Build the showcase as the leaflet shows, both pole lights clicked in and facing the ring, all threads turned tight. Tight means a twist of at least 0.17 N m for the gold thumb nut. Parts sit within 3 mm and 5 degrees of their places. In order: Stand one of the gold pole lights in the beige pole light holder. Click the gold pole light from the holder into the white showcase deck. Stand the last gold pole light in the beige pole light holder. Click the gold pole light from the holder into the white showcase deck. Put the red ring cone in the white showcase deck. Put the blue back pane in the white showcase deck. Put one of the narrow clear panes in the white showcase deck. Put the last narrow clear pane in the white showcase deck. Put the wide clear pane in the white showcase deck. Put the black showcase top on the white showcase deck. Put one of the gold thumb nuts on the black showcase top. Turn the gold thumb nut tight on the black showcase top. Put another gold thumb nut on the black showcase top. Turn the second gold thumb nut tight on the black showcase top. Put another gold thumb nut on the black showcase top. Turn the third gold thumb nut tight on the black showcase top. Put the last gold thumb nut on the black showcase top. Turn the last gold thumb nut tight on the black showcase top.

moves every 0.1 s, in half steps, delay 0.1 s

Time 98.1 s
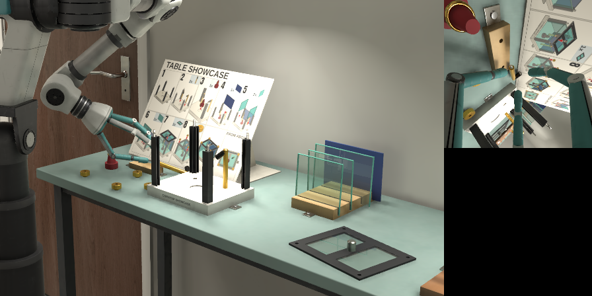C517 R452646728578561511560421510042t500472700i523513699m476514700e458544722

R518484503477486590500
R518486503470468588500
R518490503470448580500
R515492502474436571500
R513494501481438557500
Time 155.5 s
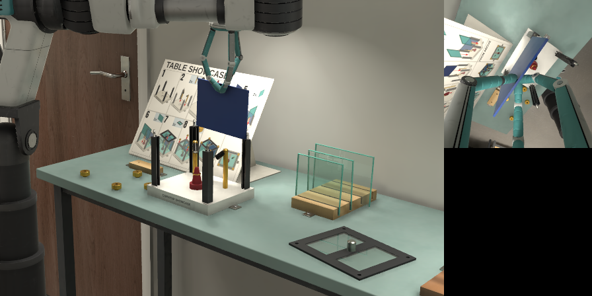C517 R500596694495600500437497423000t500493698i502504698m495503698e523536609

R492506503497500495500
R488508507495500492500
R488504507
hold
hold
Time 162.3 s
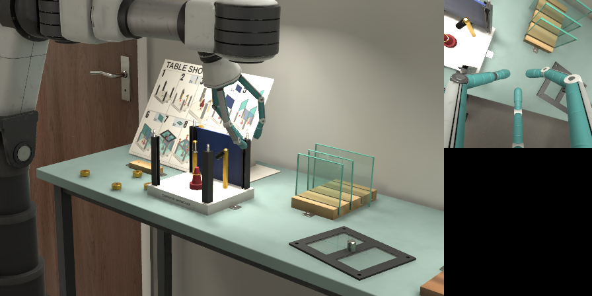C517 R514612637535592519562492422032t500477700i519511700m480511700e505538538

B495496482
hold
hold
hold
hold
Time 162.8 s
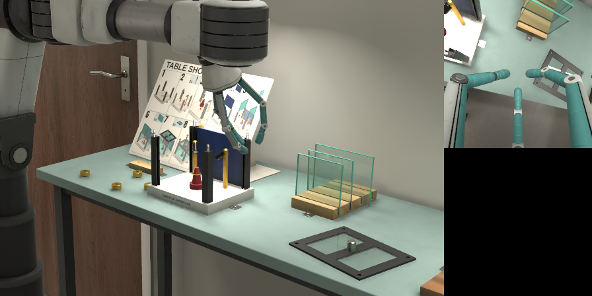C517 R514612632536592517560491420032t500477700i519511700m480511700e503538533

hold
hold
hold
hold
hold
R507486507495488496500
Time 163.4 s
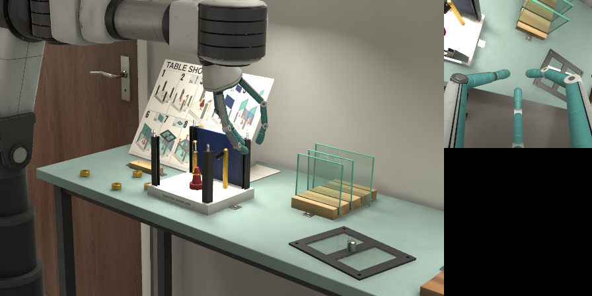C517 R514612631536592517559492420032t500477700i519511700m480511700e502538532

R522478517490472492500
R544480532483450485500
R563488543477432482500
R580500556466412479500
R593508564458398482500
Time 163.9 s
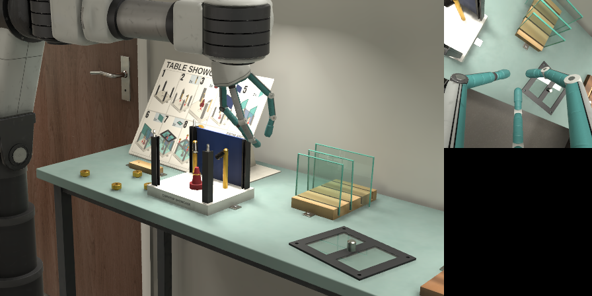C517 R523609637538591519580478444032t500477700i519511700m480511700e506538537

R600518569454390491500
R603526570452390502500
R602534568453392516500e548500602
R597538567456396523500e546500618
R587534559463408528500
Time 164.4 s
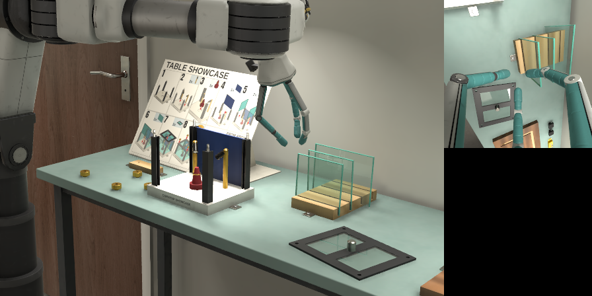C517 R542614650526595513594471520032t500477700i519511700m480511700e514538552

R570532548473422529500
R552524533482440523500
R536518522487456517500
R519508514494474509500
R506502506
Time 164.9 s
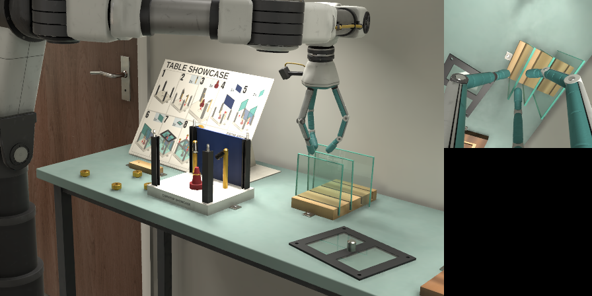C517 R557622660501600500569499573032t500477700i519511700m480511700e521540578

hold
hold
hold
hold
hold
hold
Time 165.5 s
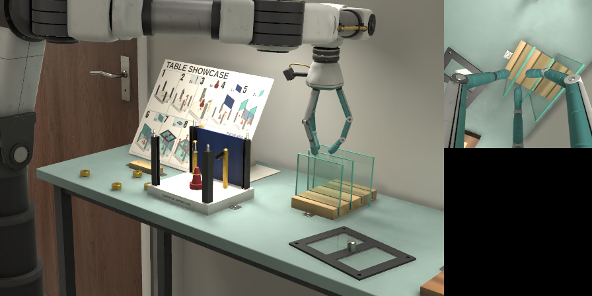C517 R557622660500600500566500575032t500477700i519511700m480511700e521540579

R499496498
hold
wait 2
R496516500t500503500i498499500m502499500
R496536500t500505500i495497500m504497500
R496548500t500505498i493496498m506496498
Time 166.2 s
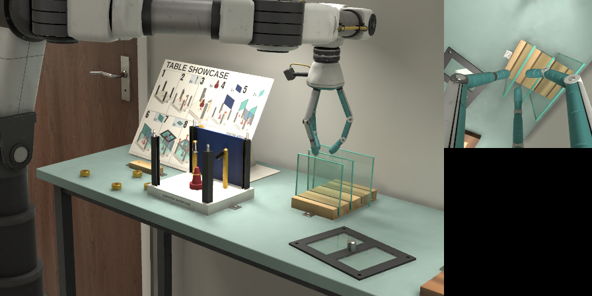C517 R558624660500600500567500575029t500479700i518511700m482511700e521541579

R497542502500500500500t500518494i478487491m522487491
R496526500t500503499i496498499m504498499
Rt500510498i488493496m512494496
Rt500492504i512506505m489506505
Rt500491503
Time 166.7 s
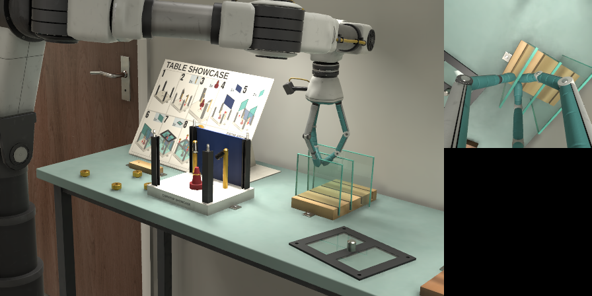C517 R557631660500600500567500575002t500490697i505504696m494504696e521543580

Rt500490503i513507504m488506504
Rt500503500i498499500m502499500
Rt500507499i494497499m505497499
Rt500507499m506497499
Rt500506500i495497500m505497500
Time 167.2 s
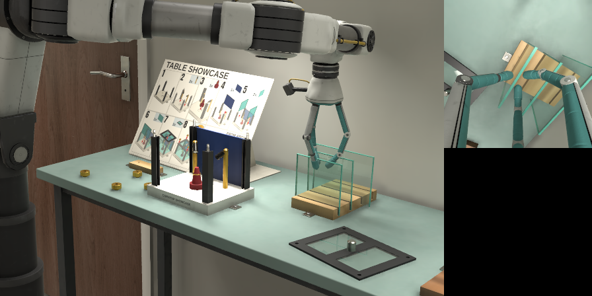C517 R557631660500600500567500575015t500486700i512507700m488507699e521543580

Rt500505500i496497500
Rt500505500i496497500m504498500
Rt500501500i495497500m505497500
hold
Rt500500499i494496499m505496499
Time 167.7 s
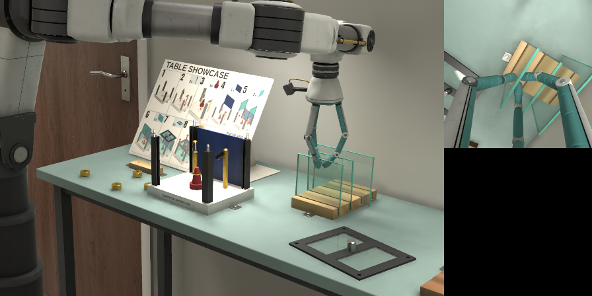C517 R557631660500600500567500575005t500490700i507505700m493505700e521543580

Rt500509497i493495497m507495497
Rt500520492i482488490m518489490
Rt500529487i471482482m530482482
Rt500529487i469480481m531480481
hold
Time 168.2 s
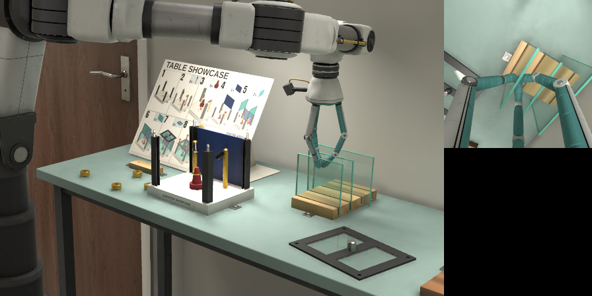C517 R557631660500600500567500575000t500492699i504504699m496504699e521543580

R496494500t500527488i469480481m531480481
R496478500
R496458500
R497448499
R497452499
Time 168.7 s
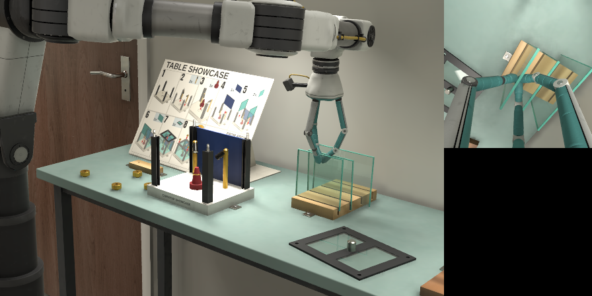C517 R557627660500600500567500575000t500493699i504504699m496504699e521542579

R497468499
R497482502
hold
hold
R497496499
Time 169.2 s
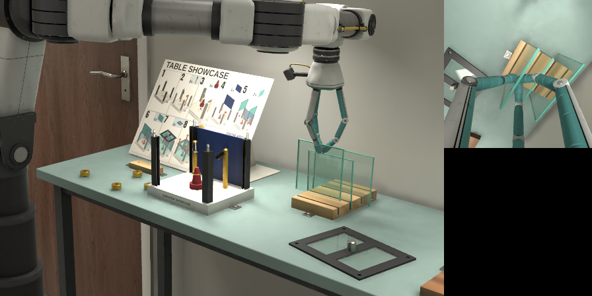C517 R557622660500600500567500575000t500493699i504504699m496504699e521540579

R494494499500502500500
R488478500500508500500
R475458502500518500500
R456438504502534499500
R433426507501550497500e499472479
R415416509501566497500e496468479
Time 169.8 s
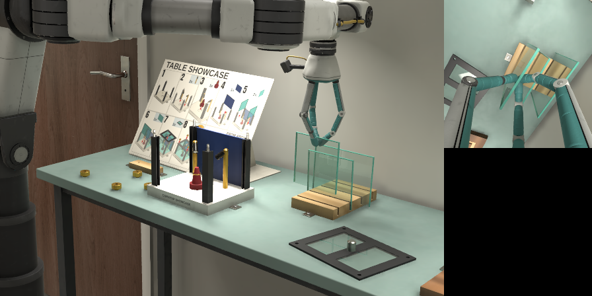C517 R553615661500600500576499565000t500493699i504504699m496504699e521537576

R404412509501574497500e497468483
R398412510503582498500
R392414509503586498500
R389418511504590500500
R384424512504592500500
